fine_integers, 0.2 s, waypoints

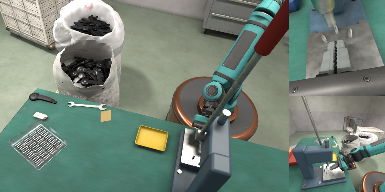R 623 -169 86, 84 0 -54, 0 -100 0, 3. Camera 1132 -366 846, -68 -8 -73, -23 97 11
62287,-16900,8584,27518,49,15085,328

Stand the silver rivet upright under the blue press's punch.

62882,-16999,8452,27517,53,15084,0
